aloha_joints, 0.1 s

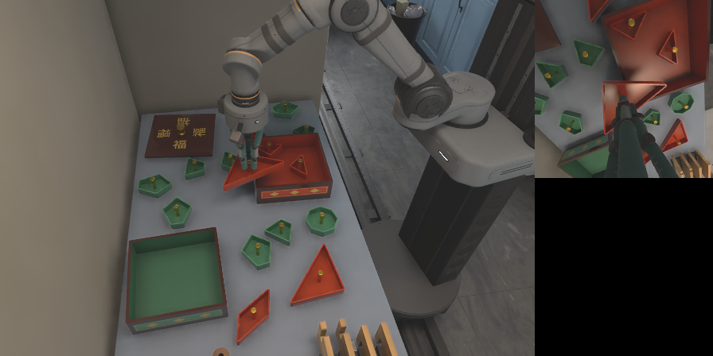R joints -10 25 36 92 -16 61 47, 602 -75 121, 0 1 -100, -98 -20 0, 12. Torso joints 743. Base. Camera 792 654 856, -22 -65 -73, -95 31 0
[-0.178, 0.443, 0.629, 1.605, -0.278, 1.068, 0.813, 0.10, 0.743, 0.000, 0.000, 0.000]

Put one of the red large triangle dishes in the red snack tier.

[-0.212, 0.490, 0.606, 1.646, -0.270, 1.045, 0.971, 0.07, 0.743, 0.000, 0.000, 0.000]
